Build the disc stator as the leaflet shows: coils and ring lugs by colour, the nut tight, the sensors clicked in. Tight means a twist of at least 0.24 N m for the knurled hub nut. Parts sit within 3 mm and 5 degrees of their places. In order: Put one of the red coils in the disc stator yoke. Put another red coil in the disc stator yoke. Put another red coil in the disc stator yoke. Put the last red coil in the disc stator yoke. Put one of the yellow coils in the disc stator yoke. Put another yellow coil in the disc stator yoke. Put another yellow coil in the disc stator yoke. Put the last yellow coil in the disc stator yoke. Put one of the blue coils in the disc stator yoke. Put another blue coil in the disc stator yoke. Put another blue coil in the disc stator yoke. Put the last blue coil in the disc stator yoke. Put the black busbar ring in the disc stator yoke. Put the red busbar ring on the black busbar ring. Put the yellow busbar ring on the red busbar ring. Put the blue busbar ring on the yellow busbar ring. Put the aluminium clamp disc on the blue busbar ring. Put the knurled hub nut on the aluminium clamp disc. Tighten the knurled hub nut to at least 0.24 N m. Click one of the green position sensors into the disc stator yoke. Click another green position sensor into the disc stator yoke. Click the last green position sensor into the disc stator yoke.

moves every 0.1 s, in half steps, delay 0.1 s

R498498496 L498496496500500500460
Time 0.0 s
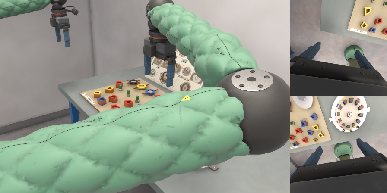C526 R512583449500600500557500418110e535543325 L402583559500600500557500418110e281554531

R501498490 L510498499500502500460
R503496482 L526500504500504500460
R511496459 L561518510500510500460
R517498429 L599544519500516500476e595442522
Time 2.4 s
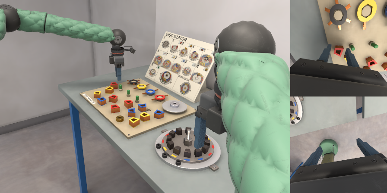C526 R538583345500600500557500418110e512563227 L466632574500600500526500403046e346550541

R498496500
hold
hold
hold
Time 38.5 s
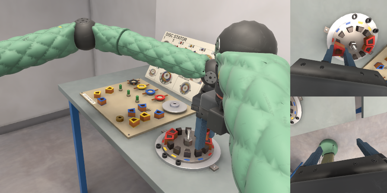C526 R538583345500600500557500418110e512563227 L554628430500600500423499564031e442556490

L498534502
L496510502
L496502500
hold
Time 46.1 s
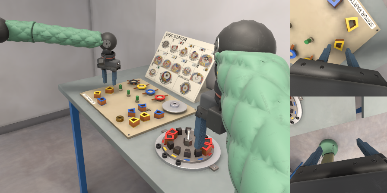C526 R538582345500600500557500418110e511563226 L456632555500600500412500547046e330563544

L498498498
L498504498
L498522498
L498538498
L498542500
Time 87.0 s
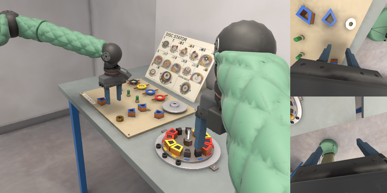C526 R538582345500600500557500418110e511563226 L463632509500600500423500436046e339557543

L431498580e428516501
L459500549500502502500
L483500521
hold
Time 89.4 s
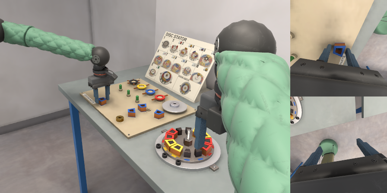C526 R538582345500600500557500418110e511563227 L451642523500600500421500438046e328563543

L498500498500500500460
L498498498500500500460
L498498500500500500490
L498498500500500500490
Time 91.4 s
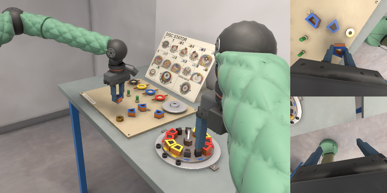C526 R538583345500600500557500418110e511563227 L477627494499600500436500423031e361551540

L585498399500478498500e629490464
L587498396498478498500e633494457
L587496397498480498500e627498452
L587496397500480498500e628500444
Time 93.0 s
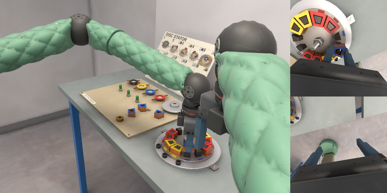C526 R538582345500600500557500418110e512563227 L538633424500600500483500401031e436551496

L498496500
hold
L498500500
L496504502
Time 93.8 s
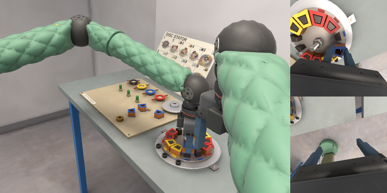C526 R538582345500600500557500418110e512563227 L538635424500600500483500401031e437552496

L498510500
L498508500
L498508500
L498508500
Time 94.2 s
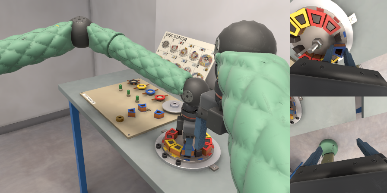C526 R538582345500600500557500418110e512563227 L538638424500600500483500402031e437554496

L498508500
L498508500
L498508500
L498506500
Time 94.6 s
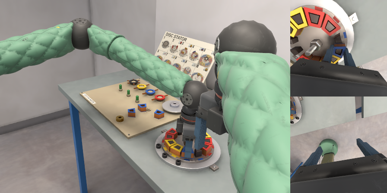C526 R538582345500600500557500418110e512563227 L538640424500600500483500402031e437555496

hold
hold
L498496500
hold
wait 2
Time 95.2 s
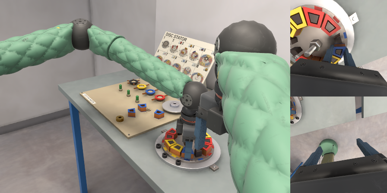C526 R538582345500600500557500418110e512563227 L538640424500600500483500402031e437555496

L496496500
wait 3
L498496500500500500510
L498496500500500500509
hold
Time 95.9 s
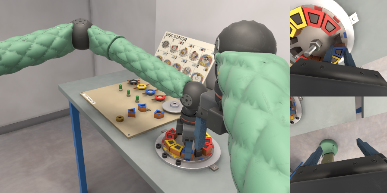C526 R538582345500600500557500418110e512563227 L538640424500600500483500402041e437555496

hold
L496494502
L498482500
L498462500
L498428500
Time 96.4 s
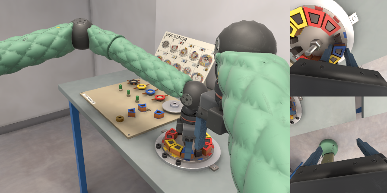C526 R538582345500600500557500418110e512563227 L538638424500600500483500402040e437554496

L495406510500502500506e494462496
L485414541500508500500e479464513
L473442576500516500500
L465474608500522500500
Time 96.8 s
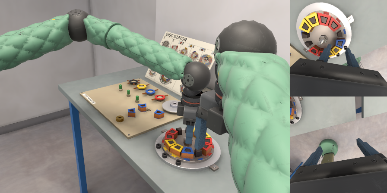C526 R538582345500600500557500418110e512563227 L537623428500600500480500402046e433546498

L460492626500524500500e442516560
L457500629500524500500e440518558
L458498627500526500500e436518556
L455502629500526500500e438522552
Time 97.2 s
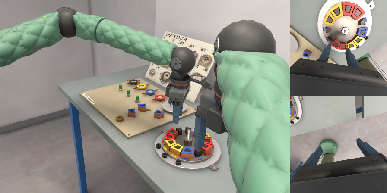C526 R538582345500600500557500418110e512563227 L529620456500600500462500408046e414548515

L457514631500526500500e441528548
L458538627502526500500e449542543
L460556622502524500500e455548537
L470552590500518500500e472540524
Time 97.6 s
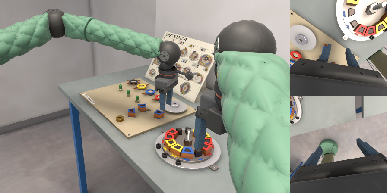C526 R538582345500600500557500418110e511563227 L520626483500600500445500417046e400554526

L482530553500510500500
L491512519
hold
hold
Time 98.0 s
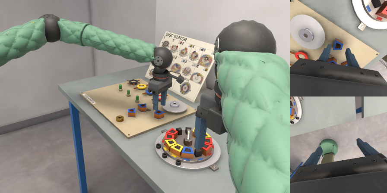C526 R538583345500600500557500418110e511563226 L517633493500600500439500420046e397556528

hold
hold
hold
L496498502
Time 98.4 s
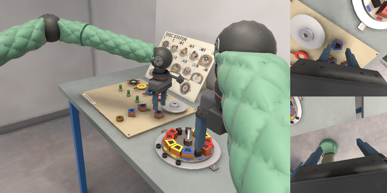C526 R538582345500600500557500418110e511563227 L517632493500600500440500420046e396556528

L496496502
hold
hold
hold
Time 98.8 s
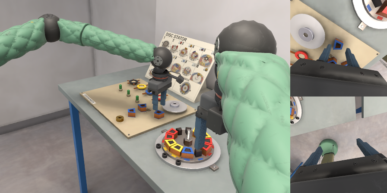C526 R538582345500600500557500418110e511563226 L517632493500600500440500420046e396556528

L498500502500502500500
L498504504
L498520502
L498536502
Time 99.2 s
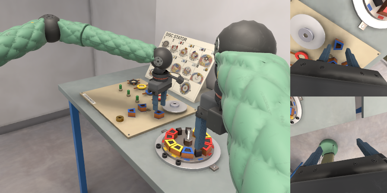C526 R538582345500600500557500418110e511563227 L517634493500600500439500421046e397558528

L498542500
L498534500e514522495
L496522500e512514495
L496508500500500500460
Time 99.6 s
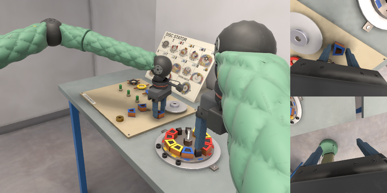C526 R538583345500600500557500418110e511563227 L517642493500600500439500421046e397561528

L496502500500500500460
L498498500500500500460
L498498502500500498466
hold
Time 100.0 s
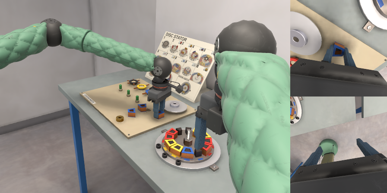C526 R538582345500600500557500418110e511563227 L517643493500600500439500421031e397561528

L496498502500500500500
hold
L498498500
hold
hold
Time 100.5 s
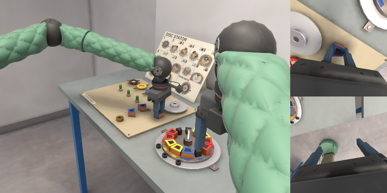C526 R538582345500600500557500418110e511563227 L517643493500600500439500421031e397561528

hold
L498482500
L498462500
L500432496500498500500
L505416488500496500500e515468487
L529434460500484500500e544472471
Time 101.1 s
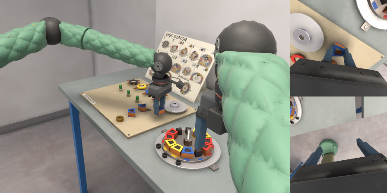C526 R538582345500600500557500418110e511563226 L518634493500600500440500420031e397556528

L553464429500472500500e577486453
L570492404500464500500e600500438
L579498395500460498500e607504429
L579508391500458498500e607512423
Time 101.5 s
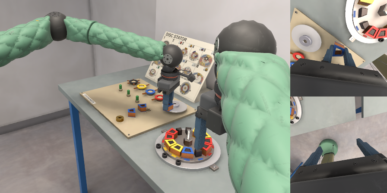C526 R538583345500600500557500418110e511563227 L530627477500600500458500409031e414553517

L571516402500462498500e597518424
L551522429500472498500e576524439
L529522458500482498500e551526459
L509514485e525520480
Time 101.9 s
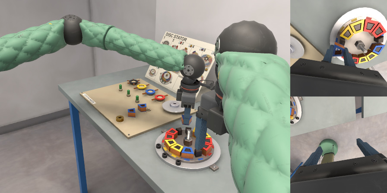C526 R538583345500600500557500418110e512563227 L543632459500600501481500402031e427555506

hold
hold
hold
hold
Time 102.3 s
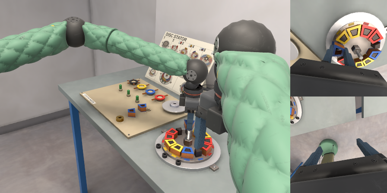C526 R537582345500600500557500418110e511563227 L544633458500600500483500402031e428555506

hold
L498498502
L498502502
L496506502
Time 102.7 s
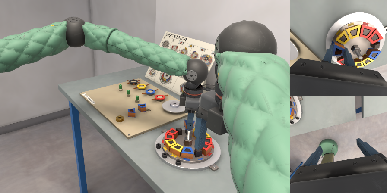C526 R538582345500600500557500418110e511563227 L544633458500600500483500402031e428556506

L496506500
L496506500
L498506500
L498508500
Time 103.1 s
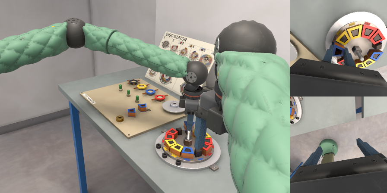C526 R538582345500600500557500418110e511563227 L544635458500600500483500402031e428557506

L498508500
L498508500
L498508502
L498508502
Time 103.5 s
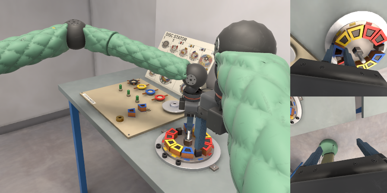C526 R538582345500600500557500418110e512563227 L544638458500600500483500402031e428558506

L498508500
L498506500
L498506500500500500500
L498504500
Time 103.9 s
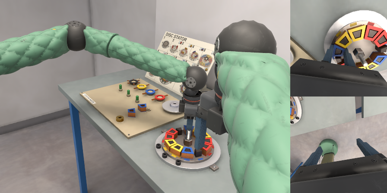C526 R538582345500600500557500418110e512563227 L544640458500600500483500402031e429560506

hold
L498502500
hold
hold
L498496500
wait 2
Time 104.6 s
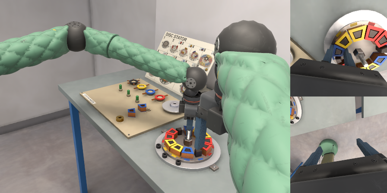C526 R538583345500600500557500418110e512563227 L544640458500600500483500402031e429560506

hold
L496496500
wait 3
L498496500500500500510
L498496500500500500509
hold
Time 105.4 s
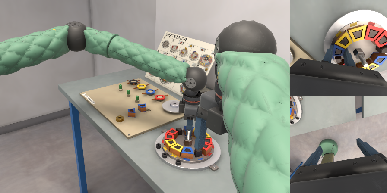C526 R538582345500600500557500418110e511563227 L544640458500600500483500402035e429560506

hold
L496494502
L498482502
L498468500
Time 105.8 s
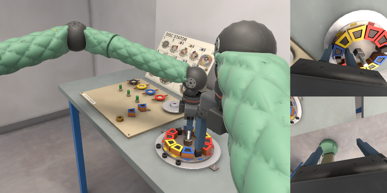C526 R538582345500600500557500418110e511563227 L544639458500600500483500402040e429559506

L498458500
L489460507500498500506
L468476532500492500500e481494517
L444492560500486500500e457496537
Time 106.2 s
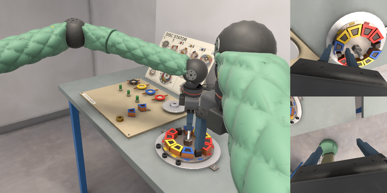C526 R538583345500600500557500418110e512563227 L542632460500600501485501401046e425556508

L424496585498480500500e432500556
L413496597498476500500e422504561
L407496602500474500500e414504560
L407498602500474500500e414502554
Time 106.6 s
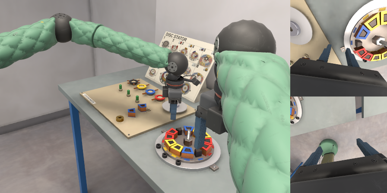C526 R537582345500600500557500418110e511563227 L525632480500600500501500400046e407554522

L407498604500474500500e408504552
L407496602500474500500e413506546
L414498595500476502500e419512539
L424498583500480502500e432510530
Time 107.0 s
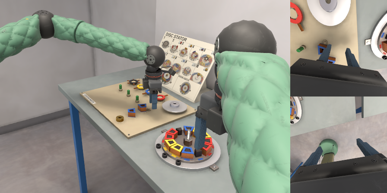C526 R537582345500600500557500418110e511563226 L506632500501600500520500402046e385553533

L448500555500486502500e457508517
L476500523
L494500506
hold
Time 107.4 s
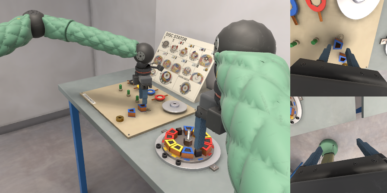C526 R538582345500600500557500418110e511563226 L500633508500600500526500403046e378554536

hold
hold
hold
L498502500
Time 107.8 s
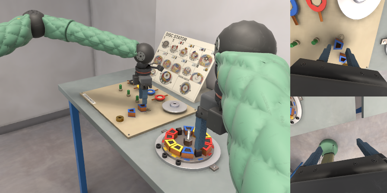C526 R538582345500600500557500418110e511563227 L499633508500600500526500403046e377554536

L498520500
L498536500
L498542500
L498534500
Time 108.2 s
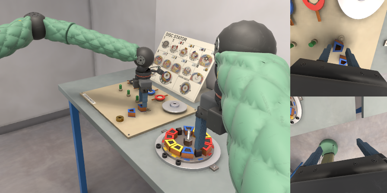C526 R538583345500600500557500418110e511563227 L500639508499600500526500403046e379557536

L498522500500500498500e514512497
L496510500500500498460
L496502500500500500460
L496500502500500500460
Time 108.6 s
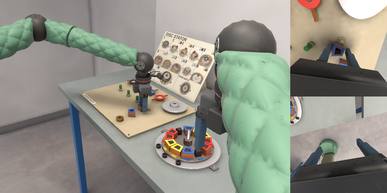C526 R538582345500600500557500418110e511563226 L500643508500600500526500403041e379558536

L498498502500500500460
hold
hold
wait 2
L496480500
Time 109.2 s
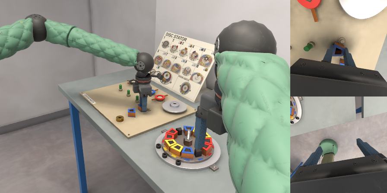C526 R538582345500600500557500418110e511563226 L500643508500600500526500403031e379558536

L498462500
L498440498
L503432492e515476491
L520448469500498500500e535482484
